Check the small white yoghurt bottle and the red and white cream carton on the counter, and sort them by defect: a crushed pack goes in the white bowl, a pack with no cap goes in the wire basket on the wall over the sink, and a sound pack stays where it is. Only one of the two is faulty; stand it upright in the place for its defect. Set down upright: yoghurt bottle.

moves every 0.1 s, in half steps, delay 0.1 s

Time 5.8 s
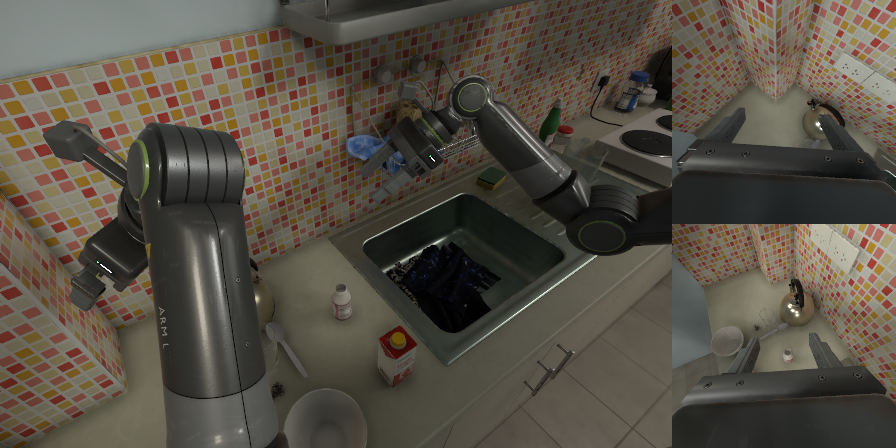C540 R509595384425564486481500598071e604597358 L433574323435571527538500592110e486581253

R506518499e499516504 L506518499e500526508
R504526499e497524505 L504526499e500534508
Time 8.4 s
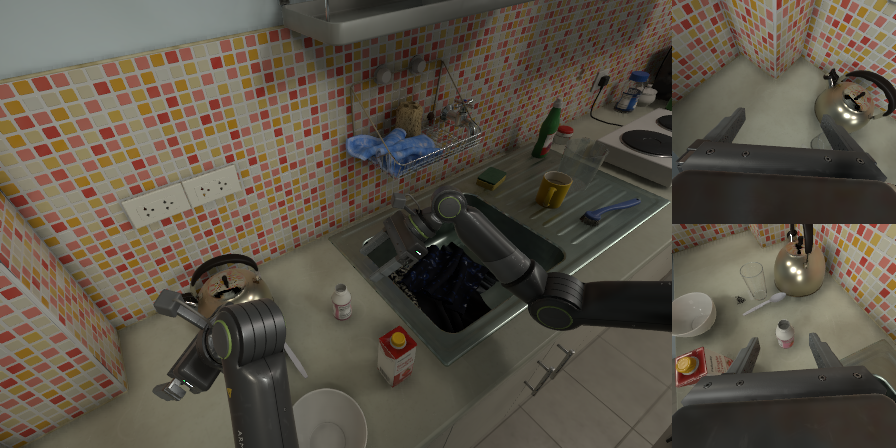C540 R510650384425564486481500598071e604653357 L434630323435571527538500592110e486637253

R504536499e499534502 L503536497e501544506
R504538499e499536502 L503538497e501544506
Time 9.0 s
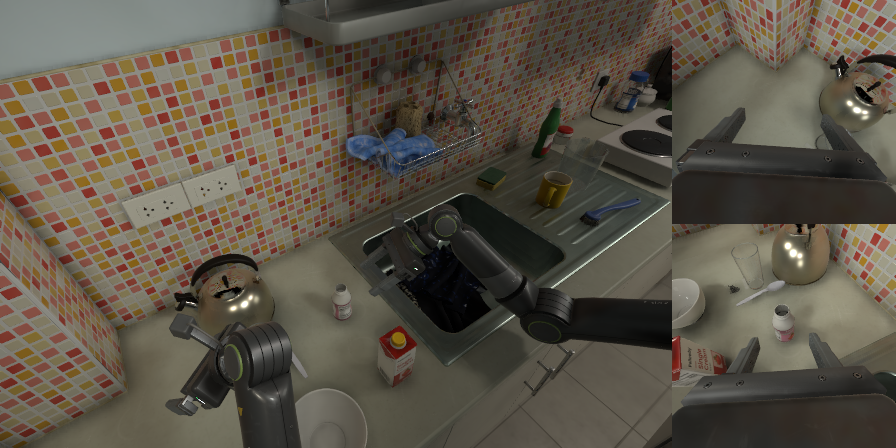C540 R510662384425564486481500598071e604665358 L434642323435571527538500592110e486649254

L503502497
hold
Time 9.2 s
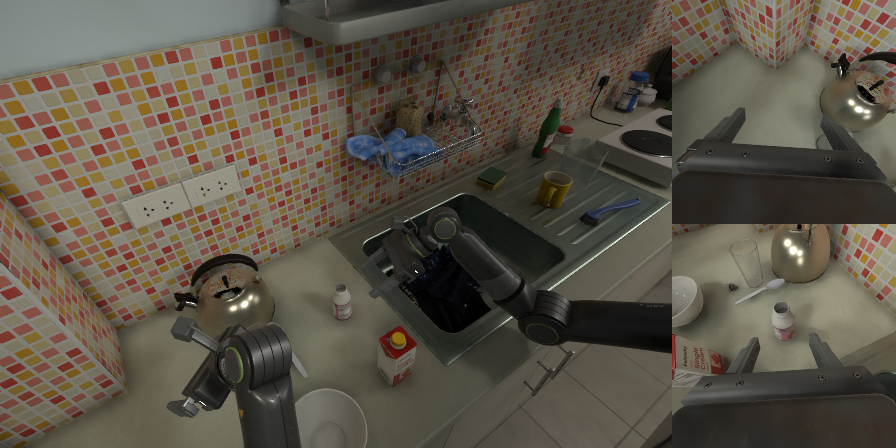C540 R509663384425564486481500598071e603666358 L434642323435571527538500592110e486649254

R504498499
hold
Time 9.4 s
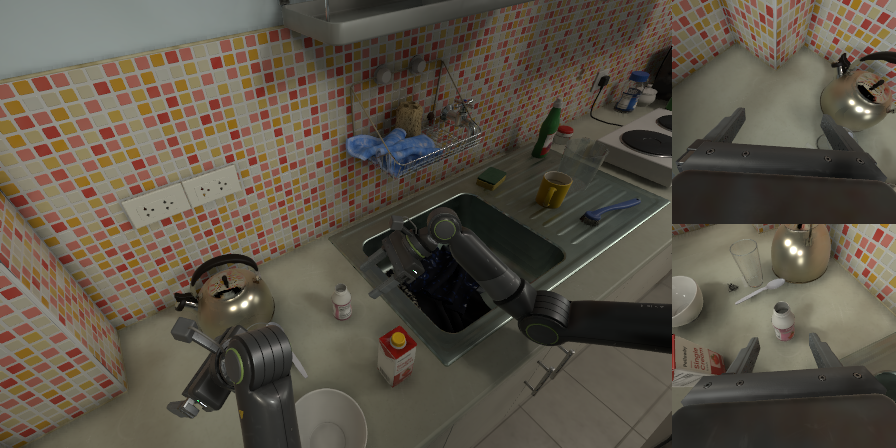C540 R510663384425564486481500598071e603666358 L434642322435571527538500592110e486649253

hold
R484512494
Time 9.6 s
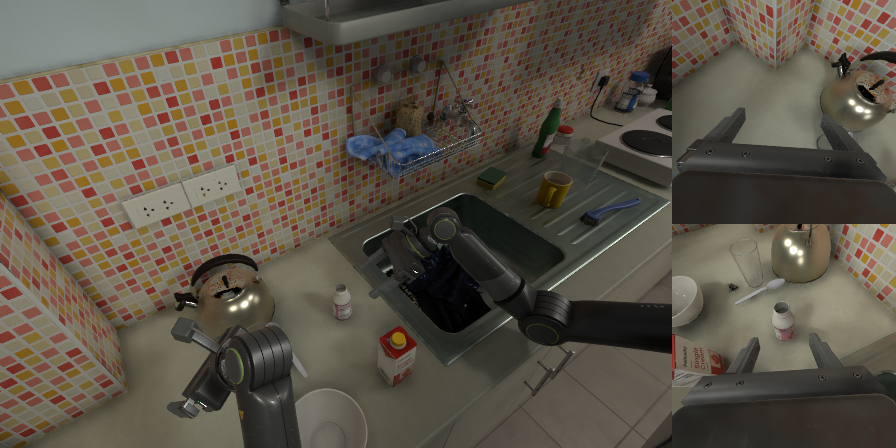C540 R510663384425564486481500598071e603666358 L434642323435571527538500592110e486649253

R460524489500500500497 L504498499
R445536485
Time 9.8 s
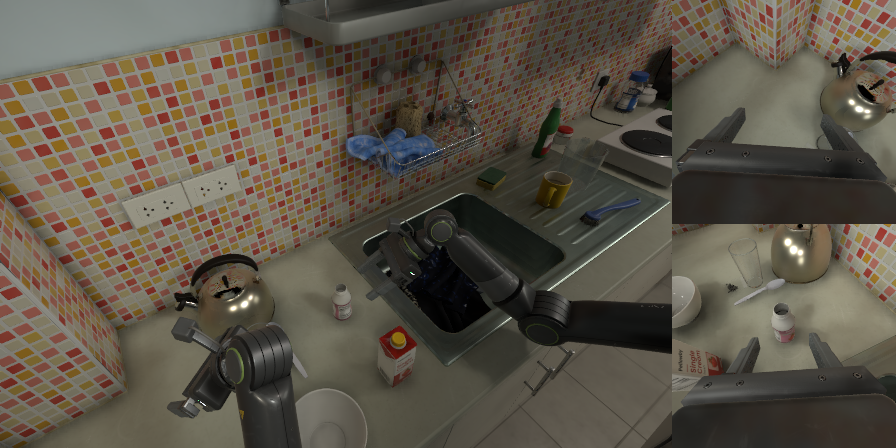C540 R505666383425564485481500598071e602664357 L434642323435571527538500592110e486649253

R441544486
R445544487
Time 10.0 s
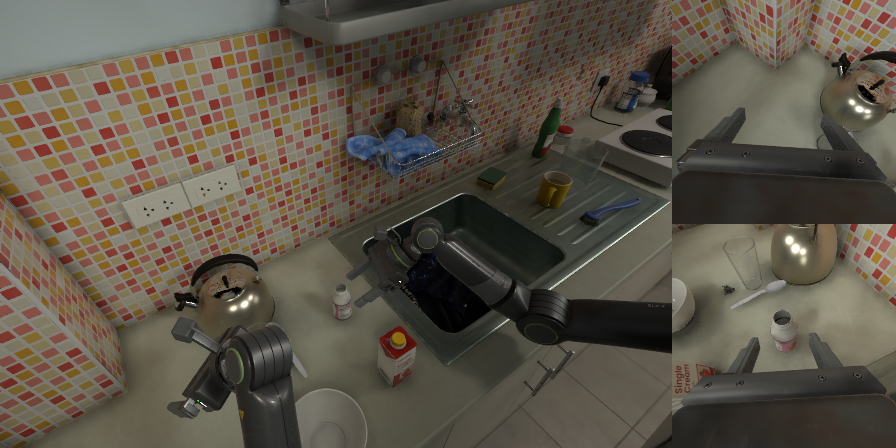C540 R496672381425565485481500598070e599661356 L434642322435571527538500592110e486649254

R456538488
R469528491500502502497
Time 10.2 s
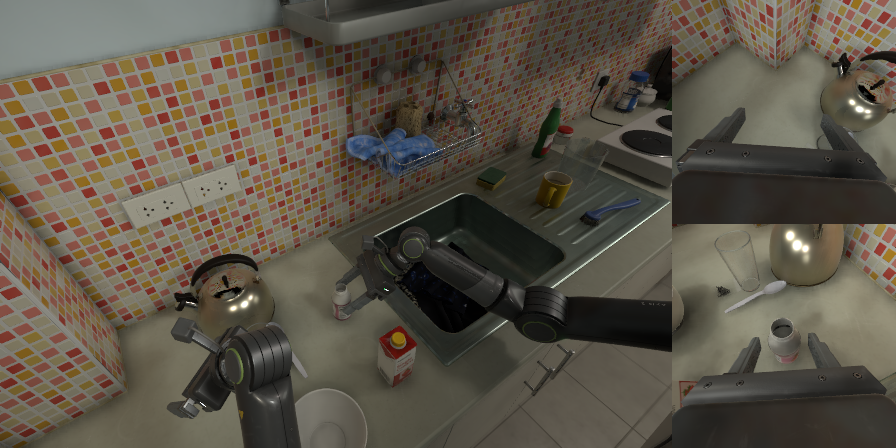C540 R492675380425565485481500598068e597657355 L434642323435571527538500592110e486649254

R480518495
R491510496500500500497
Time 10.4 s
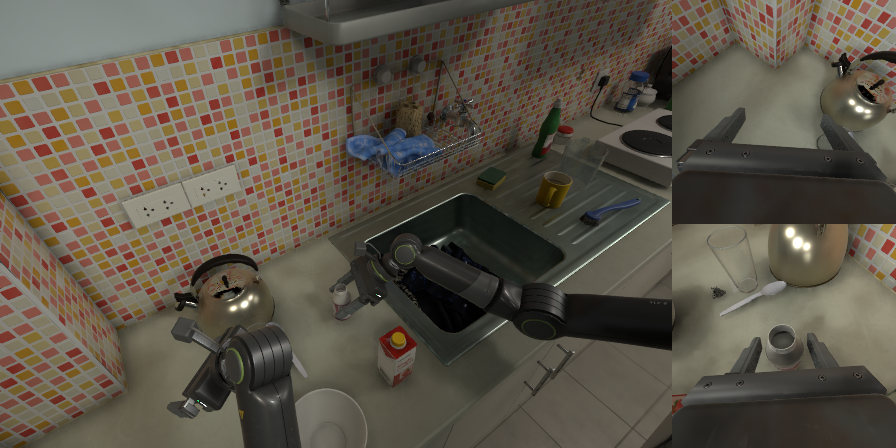C540 R489678380425564486482500598065e596654355 L434642323435571527538500592110e486649254

hold
R506498499
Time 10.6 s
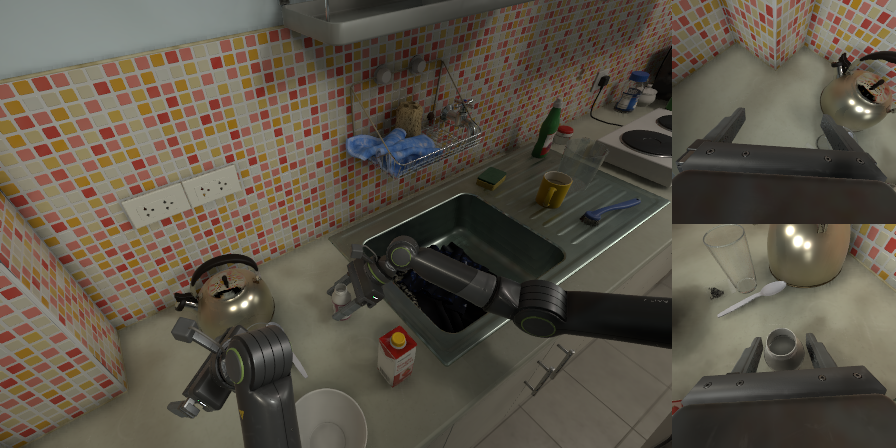C540 R488678380425564486481500598062e595653355 L434642323435571527538500592110e486649254

R508496498500500500497
R506498499
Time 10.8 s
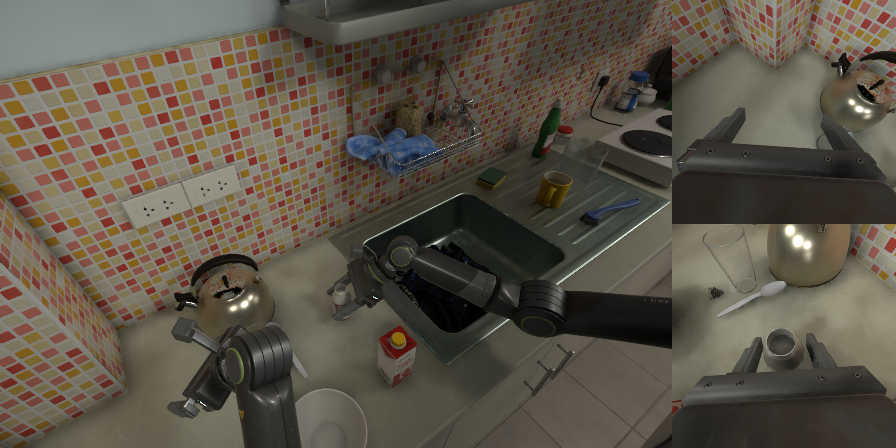C540 R489678380425565486481500598059e595653355 L434642323435571527538500592110e486649254

R506498499500500502497
hold
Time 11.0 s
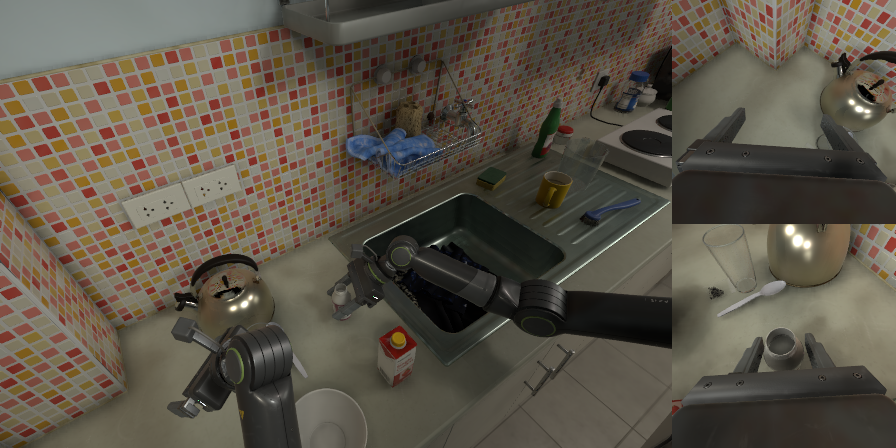C540 R489678380425564486482500598056e596654355 L434642323435571527538500592110e486649254

R505498497500500500497
hold
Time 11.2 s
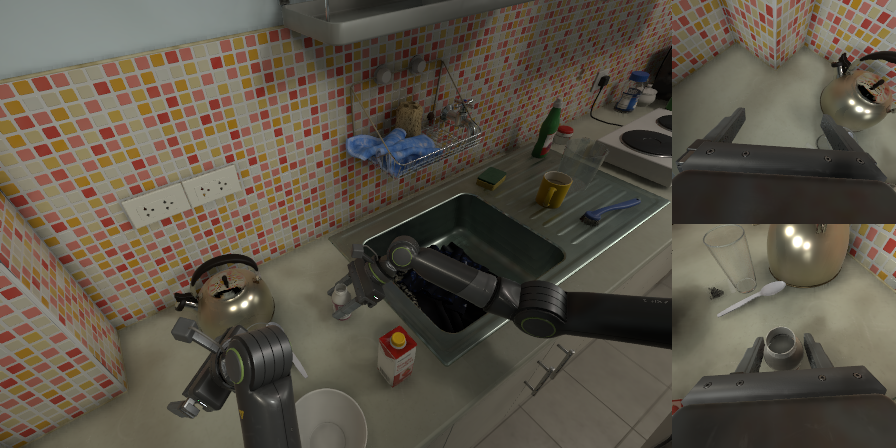C540 R489678380425564486482500598053e596654355 L434642323435571527538500592110e486649254

R503498497500500500497
hold
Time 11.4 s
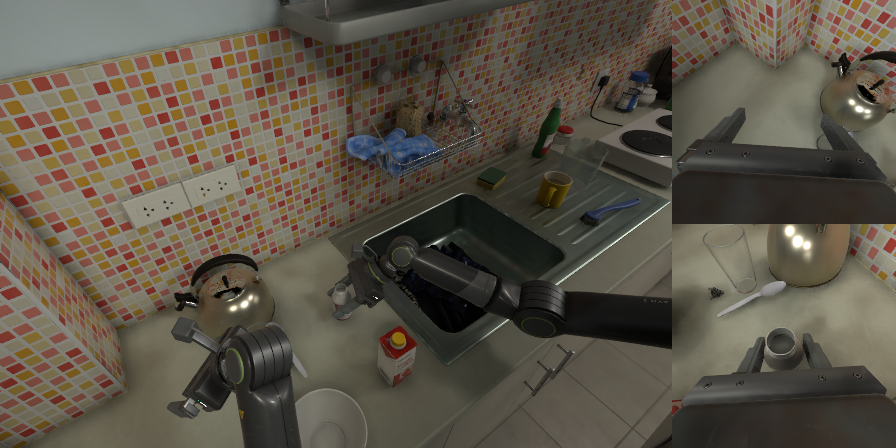C540 R488678380425564486482500598050e595653355 L434642323435571527538500592110e486649254

R506498499500500500497
hold
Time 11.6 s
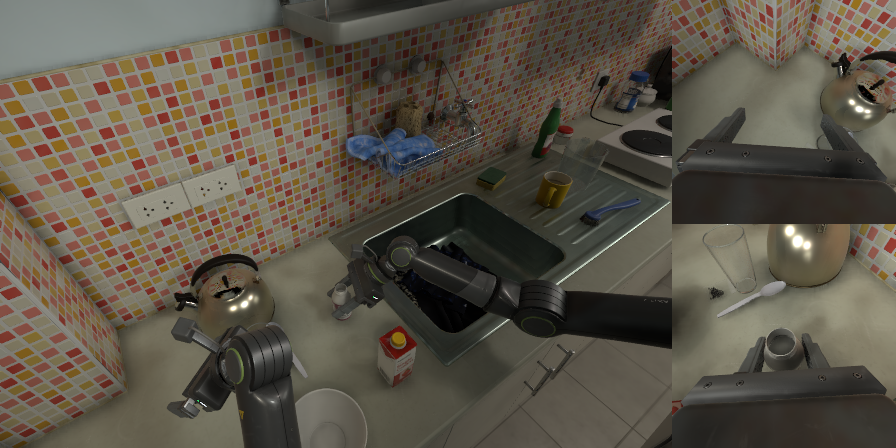C540 R488678380425564486482500598047e595653355 L434642323435571527538500592110e486649254

R506498499500500500497
hold
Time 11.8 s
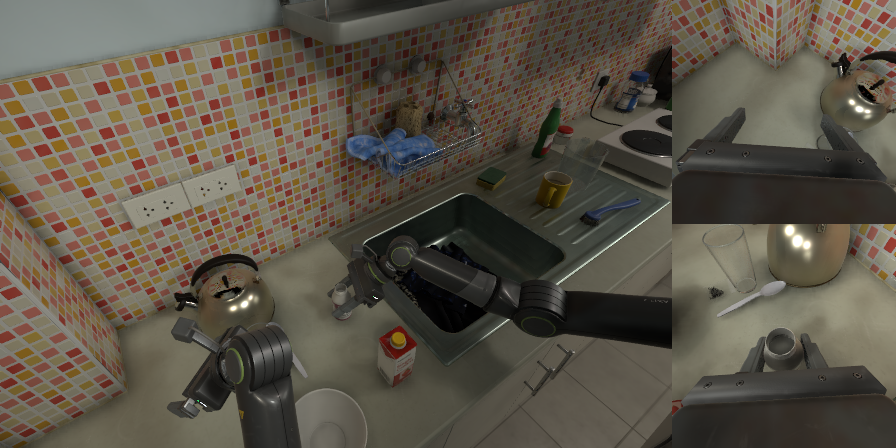C540 R489678380425564486482500598044e595653355 L434642323435571527538500592110e486649254

R505498497500500500497
hold
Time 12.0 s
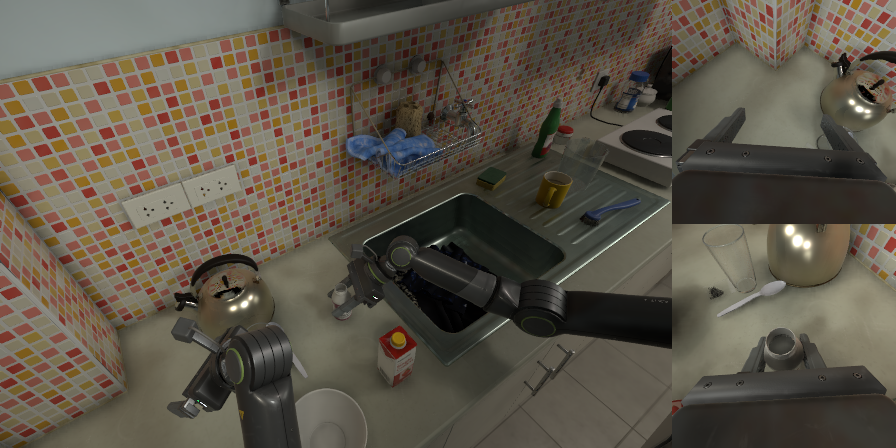C540 R489678380425565486482500598044e595653355 L434642323435571527538500592110e486649254

hold
hold
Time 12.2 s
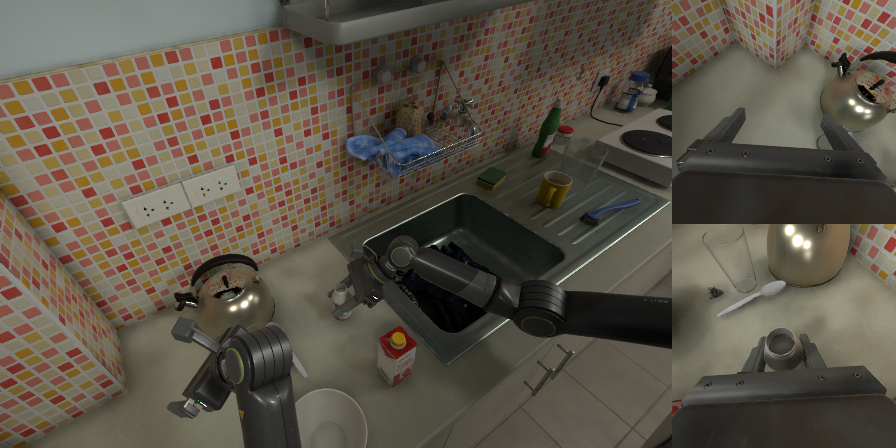C540 R489678380425565486482500598044e595653355 L434642323435571527538500592110e486649254

hold
hold
R505496497
